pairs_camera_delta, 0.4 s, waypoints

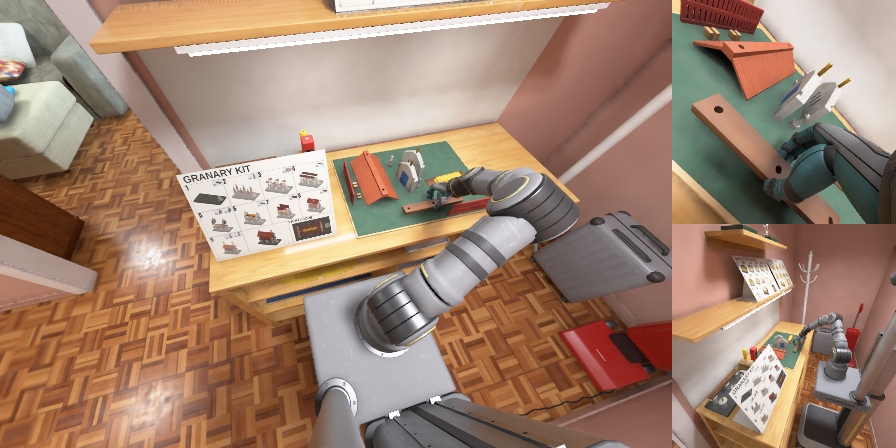R 365 -80 839, 3 63 78, -23 -75 62, 27, tips 13 20 105, 18 59 105, 4 60 105. Base. Head -15 58. Camera 716, 0 -53 -85

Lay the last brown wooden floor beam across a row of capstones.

position x=-78 y=-41 z=-59 rotation rx=+0.1 ry=-4.4 rz=-7.2 grip=-15 thumb thumb_x=+1 thumb_y=+15 thumb_z=-4 index index_x=-1 index_y=-9 index_z=-2 middle middle_x=+0 middle_y=-6 middle_z=-2 | base forward=+0 left=+0 turn_left=+0.0
